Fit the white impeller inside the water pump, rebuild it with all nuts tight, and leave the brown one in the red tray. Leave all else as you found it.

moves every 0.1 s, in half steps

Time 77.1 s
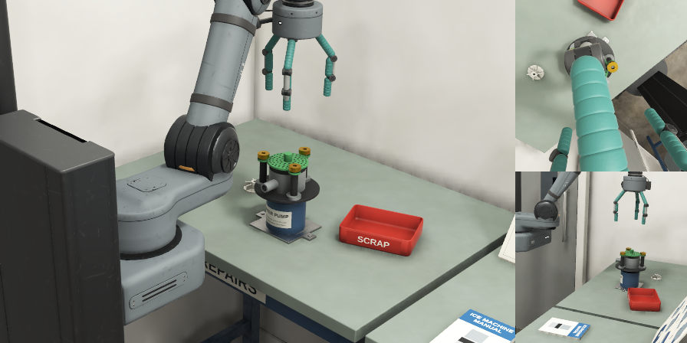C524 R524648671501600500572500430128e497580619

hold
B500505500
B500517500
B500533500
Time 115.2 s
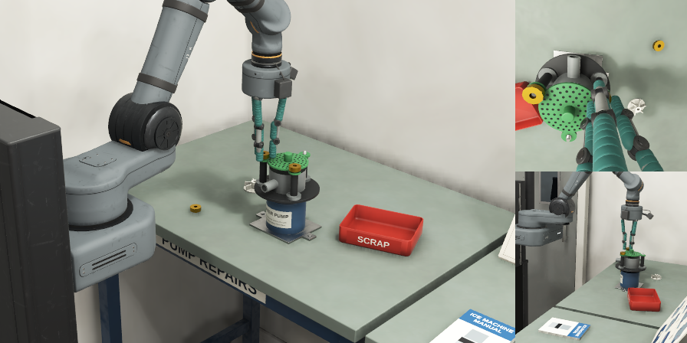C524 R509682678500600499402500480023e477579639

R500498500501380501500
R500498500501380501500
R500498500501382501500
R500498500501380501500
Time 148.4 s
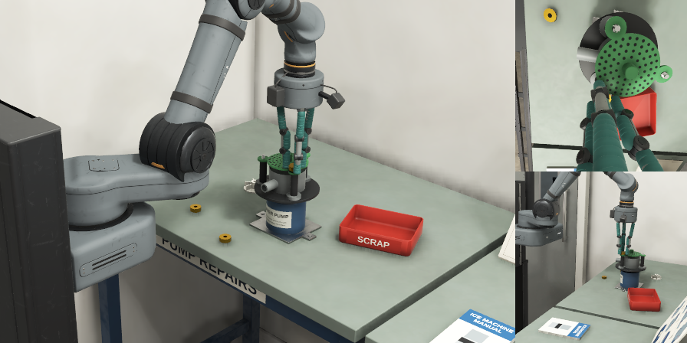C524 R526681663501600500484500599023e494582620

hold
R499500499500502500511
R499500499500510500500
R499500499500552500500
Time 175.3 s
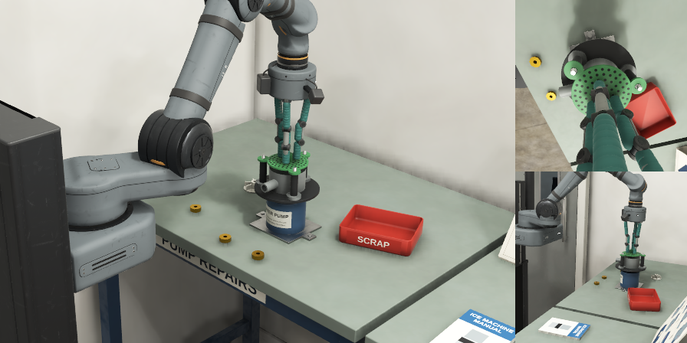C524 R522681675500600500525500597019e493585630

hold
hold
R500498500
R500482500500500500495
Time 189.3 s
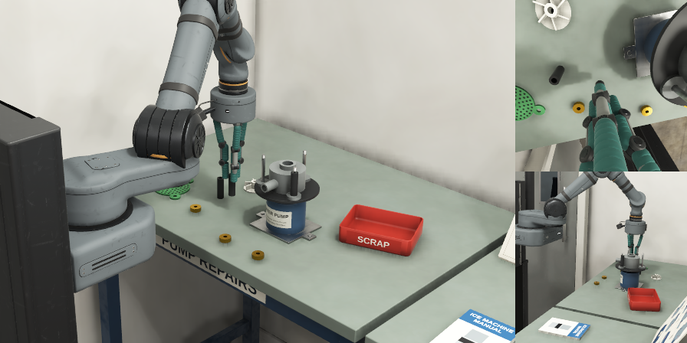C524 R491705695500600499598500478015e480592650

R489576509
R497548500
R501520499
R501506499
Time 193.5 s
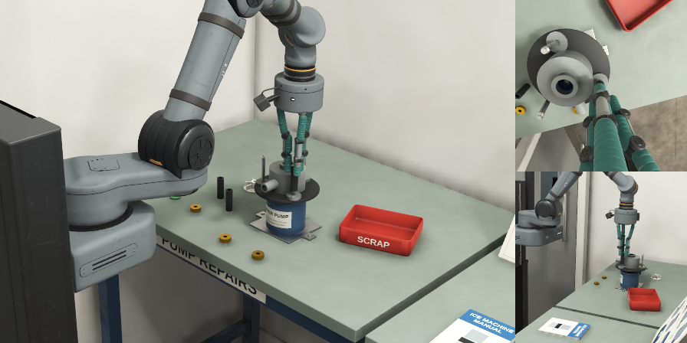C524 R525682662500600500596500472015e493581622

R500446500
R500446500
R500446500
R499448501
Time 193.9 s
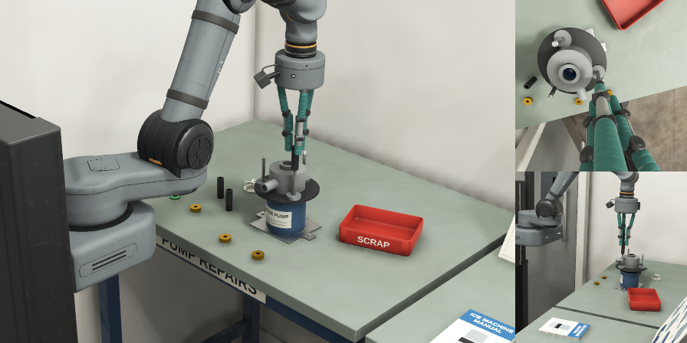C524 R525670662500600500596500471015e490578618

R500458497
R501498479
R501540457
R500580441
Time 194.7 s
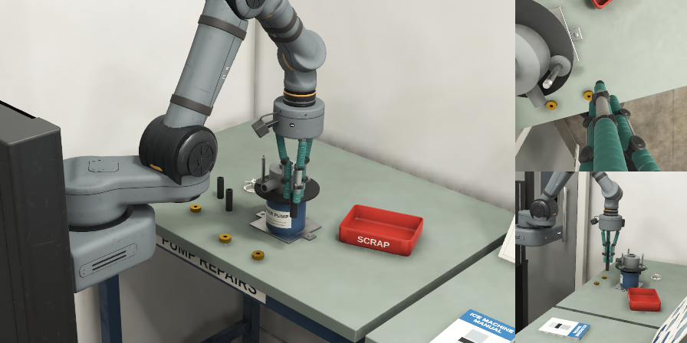C524 R525693643500600500596500472015e496580612

R498604460
R499586477
R501560493
R501532499
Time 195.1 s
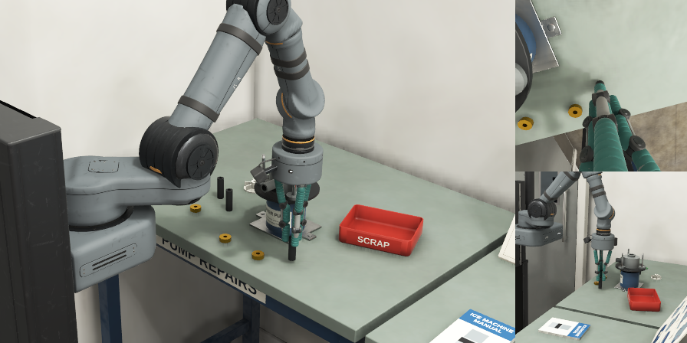C524 R524712637500600500596500472015e505587617

hold
hold
R500502500500500500513
hold
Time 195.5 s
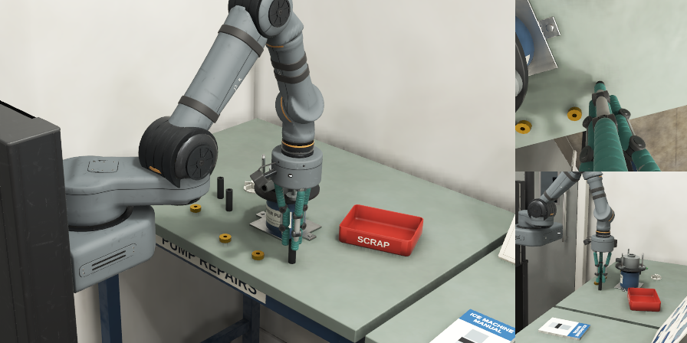C524 R524713637500600500596500472016e505588617

hold
hold
R501492501
R501464501
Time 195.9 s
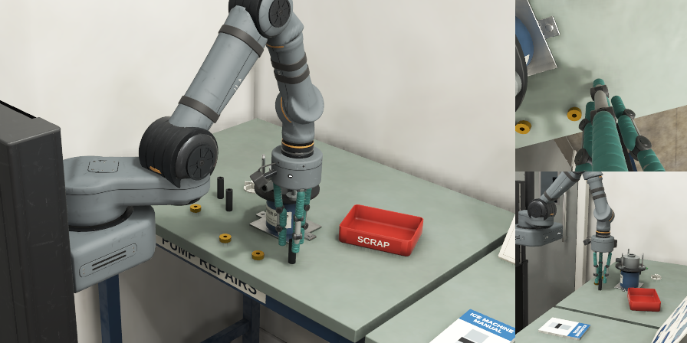C524 R525713637500600500596500472028e505588617

R500434503500502500500
R499424513500508500500
R497430527500512500540
R498430544499514501540
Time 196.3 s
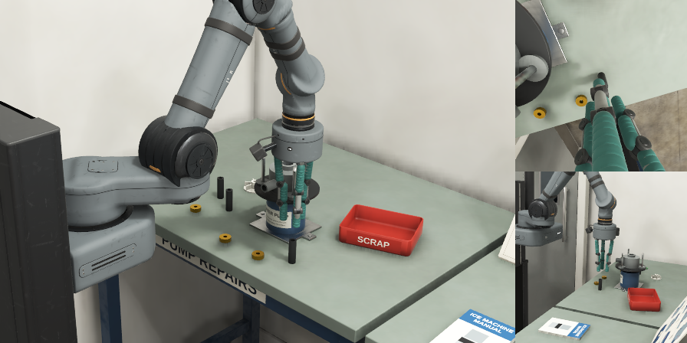C524 R524698640500600501594500467029e497580612

R497424557499516501540
R496424564499518501540
R494428568500518500540
R496436575500516500540
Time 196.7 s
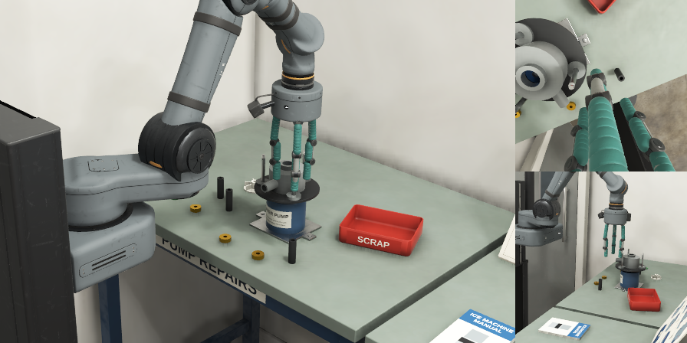C524 R524682653500600500589500455061e491578614

R495444579499516499535
R495466577499516499500
R494490571500516500500
R497522557500516500500
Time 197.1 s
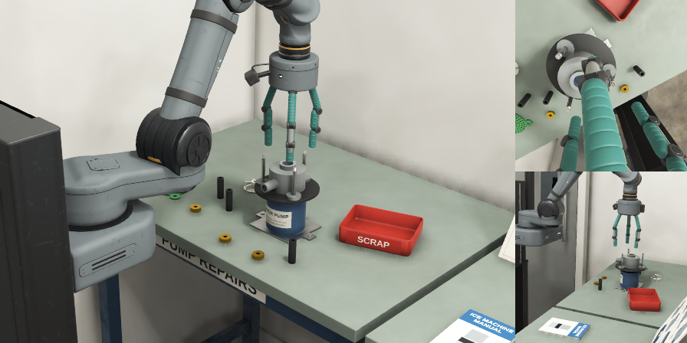C524 R523674669500600500583500444096e490580625

R497548541500516500500
R498566526500516500500
R499568513501516499500
R500556503
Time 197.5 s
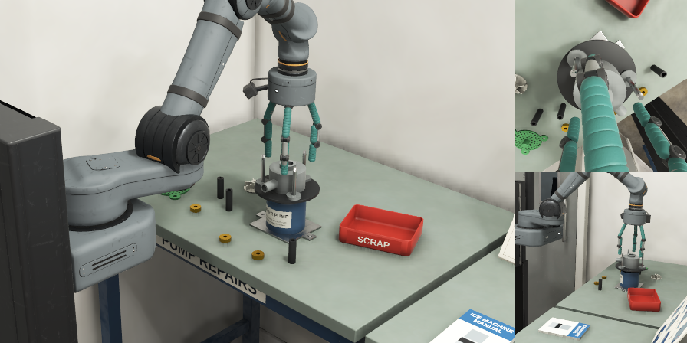C524 R522687675500600499576499434096e493586633

R500538500
R500520500
hold
hold
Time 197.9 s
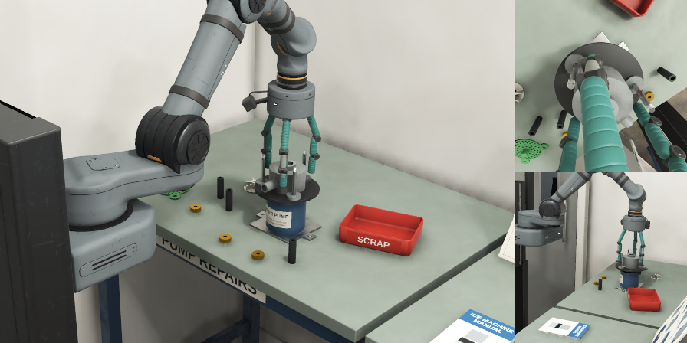C524 R522692676500600500575500434096e494587635

hold
hold
R500500500500500500474
hold
hold
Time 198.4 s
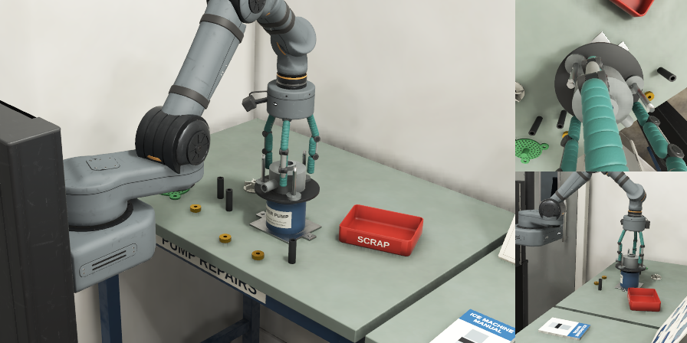C524 R522692675500600500575500434089e494587635

hold
hold
hold
hold
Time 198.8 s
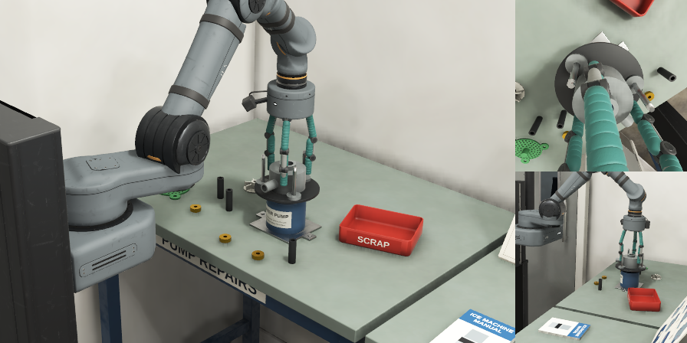C524 R522692676500600500575500434078e494587635

hold
R500496500
R500476500
R500454500
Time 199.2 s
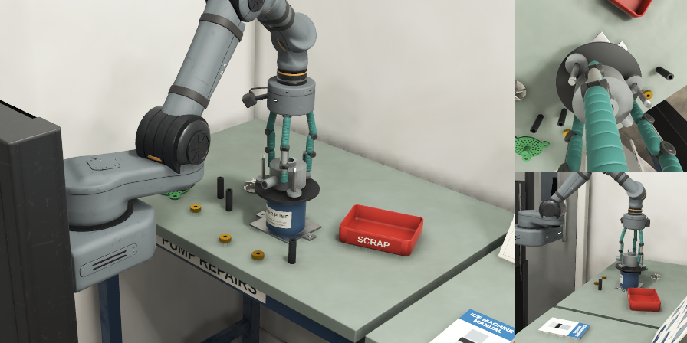C524 R522688675500600500575500434078e494586634

R499440499
R500434500
R501434501
R500440500
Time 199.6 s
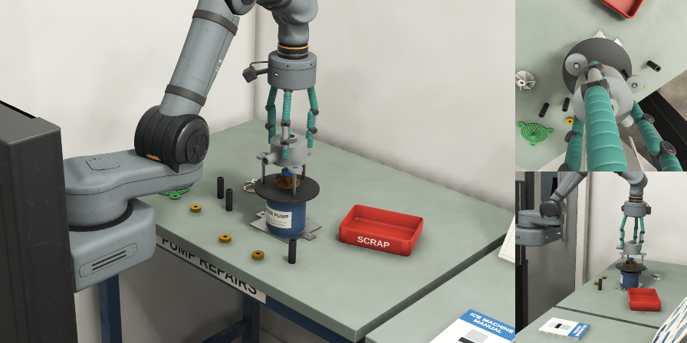C524 R522674675500600500575500434078e491582630

R500466500
R500490500
hold
hold
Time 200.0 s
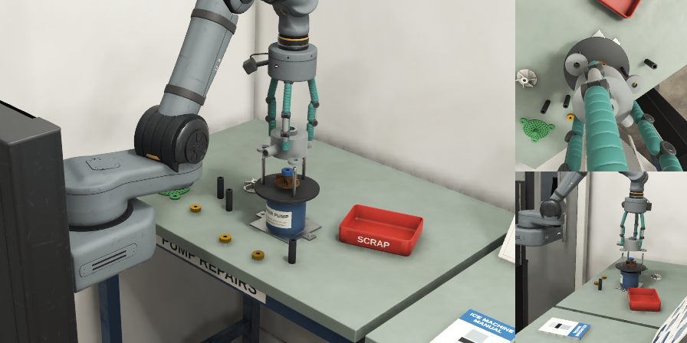C524 R522672675500600500575500434078e490582630

hold
hold
R517496478500536500500
R536492455500570500500
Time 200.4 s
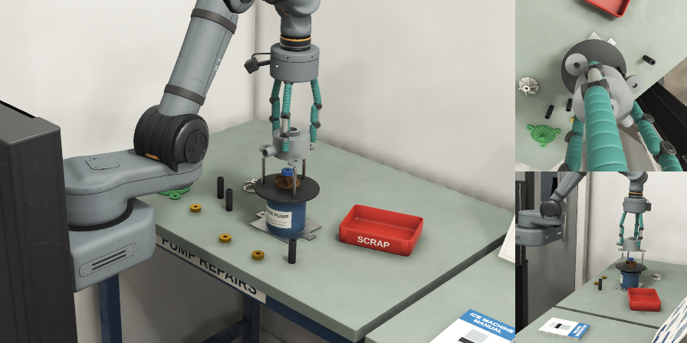C524 R525671672500600499561499421078e490581629

R555494428501582501500
R566500414500582500500e532496448
R571510408500582500500
R573520409500580500500
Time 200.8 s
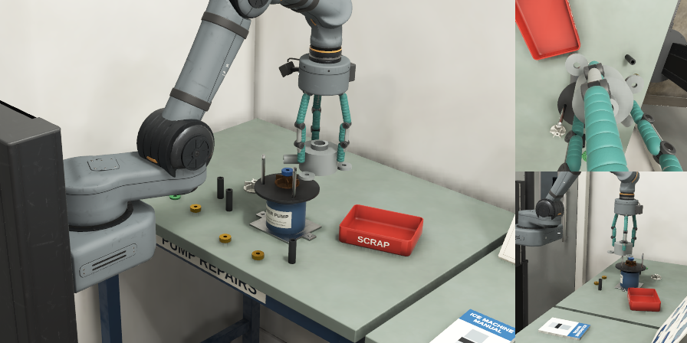C524 R539672654500600501504501400078e496580618

R570534412499582499500
R566550417497584500500
R559566424499582499500
R551582433499582499500
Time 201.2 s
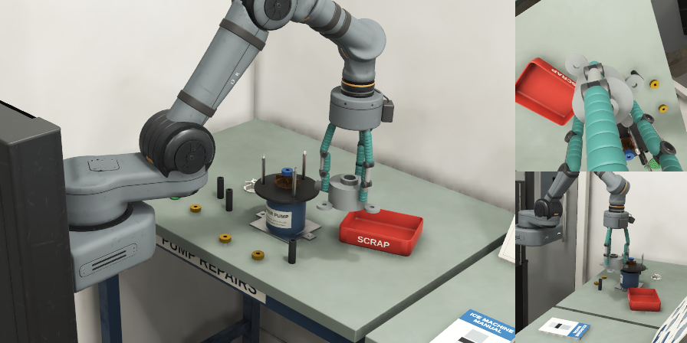C524 R553685636499600500444500417078e506583611

R539598449499584499500
R527604465499582499500
R515602481499580499500
R507596493500576497500
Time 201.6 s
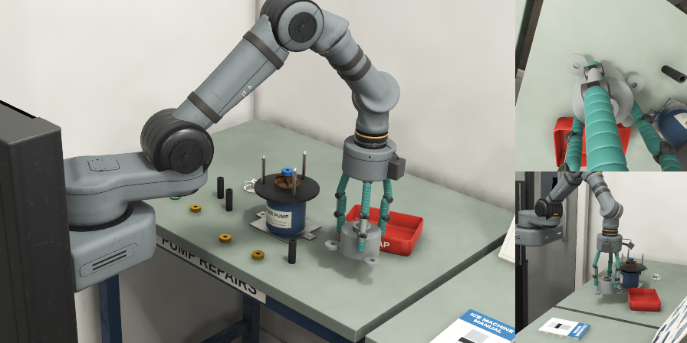C524 R558707629499600500406499466078e518592612

R501580499500548497500
R499558501
R497532503499500499500
hold
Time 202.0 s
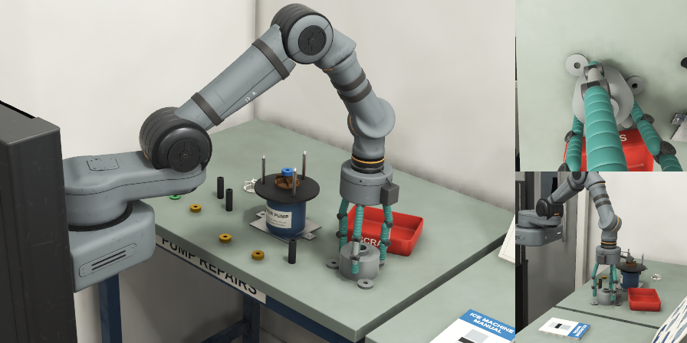C524 R558717629500600500402500479078e523599614

hold
R500506500500500500518
R500502500
hold
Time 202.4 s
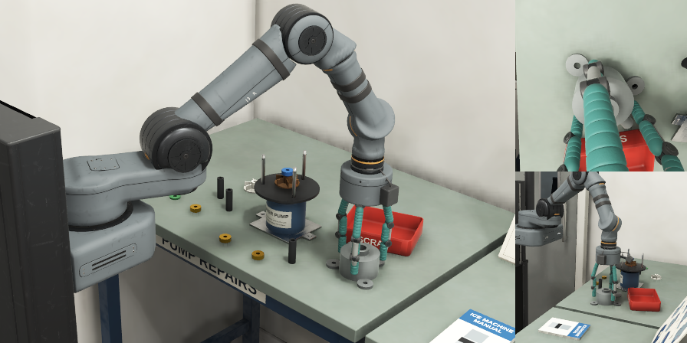C524 R558717629500600500402500479086e523599614

R499494501
R499460501
R499424504501502501500
R489408515500512503500
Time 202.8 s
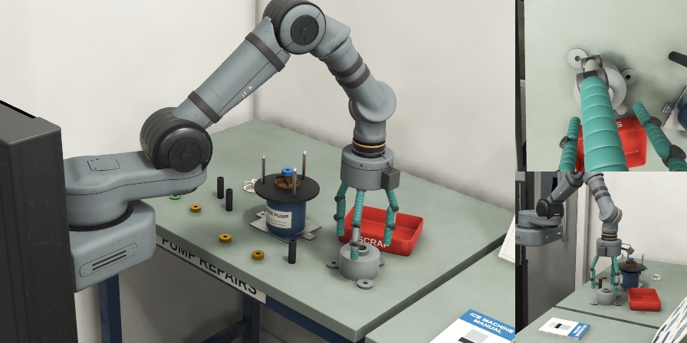C524 R558706629500600501402500481096e519594613

R476410529499522501460
R460414555499528501460
R444422573499528501460
R434430586499528501460
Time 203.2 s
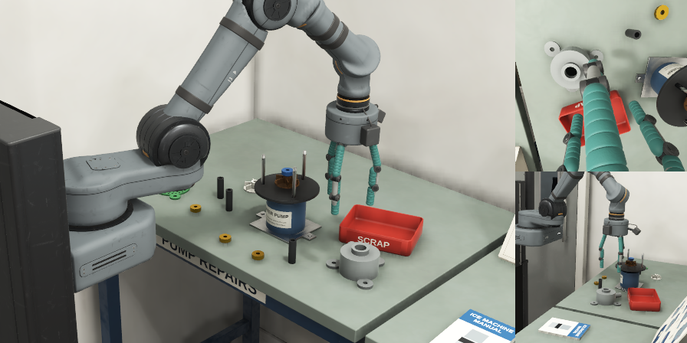C524 R548688642500600500400500502080e507584616

R429442589499528501466
R429450592499528501500
R427456594499528501500
R427466594500528500500
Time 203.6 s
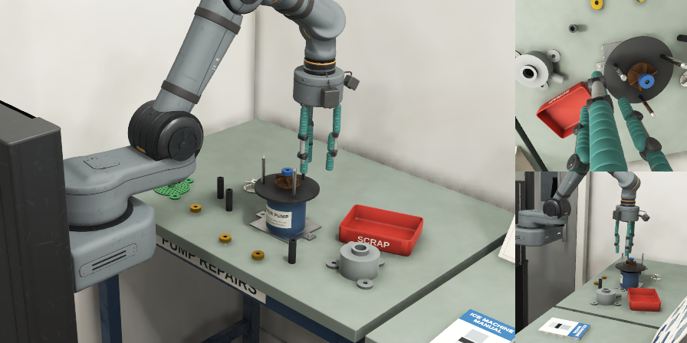C524 R533678662500600500403500523050e493580626

R430476588500528500500
R445494569499528501500e476504535
R465508547500526503500e490506526
R485510522501518501500e495504514
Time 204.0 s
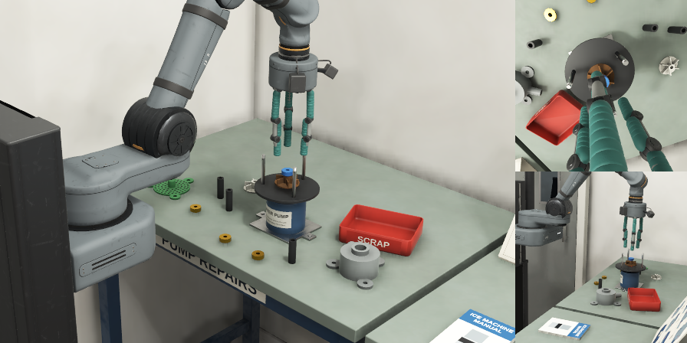C524 R523677675500600500409500542050e487581635

R496504507
hold
hold
hold
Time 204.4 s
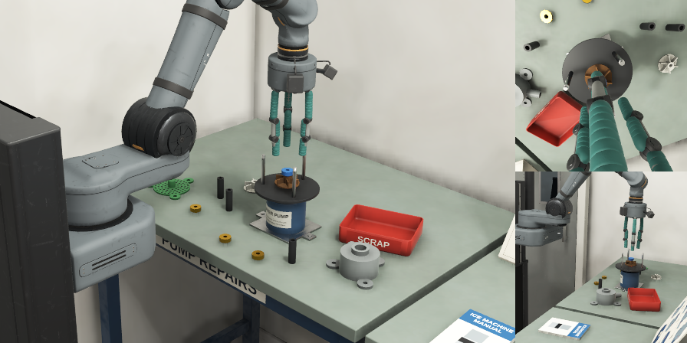C524 R522677676500600500410500543050e486581635

hold
hold
R501500499
hold
hold
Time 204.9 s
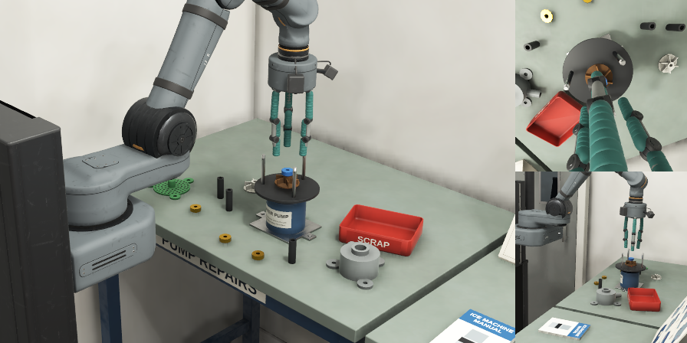C524 R522677675500600500410500543050e486581635

hold
R500530500500500500486
R500558500
R500562500
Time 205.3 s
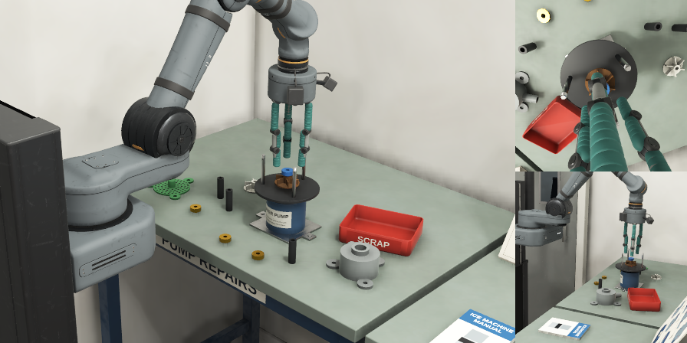C524 R523685675500600500410500543042e488582637

R500550500
R499528499
hold
hold
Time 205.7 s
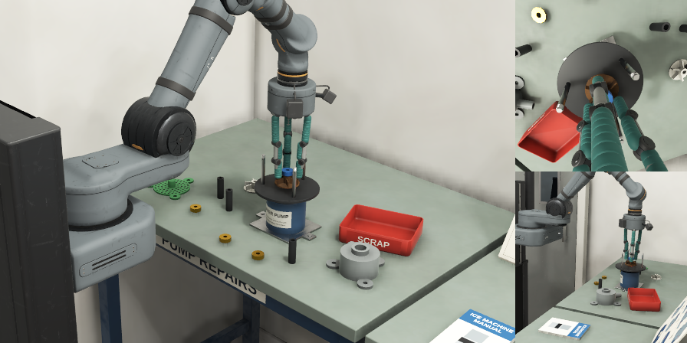C524 R522690675500600500410500543036e490584639

hold
R499500501500500500480
hold
R500500500
